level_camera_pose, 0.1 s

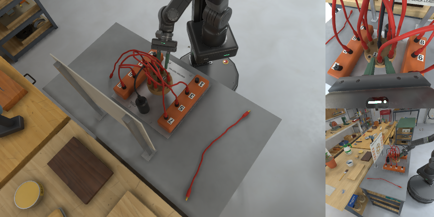R -85 845 615, -18 70 -70, -97 0 25, 27. Base. Camera 981, -9 90 42, 100 10 0
R479711404482570430403500525027 B500500500

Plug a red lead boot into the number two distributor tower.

R479711404482570430403500525028
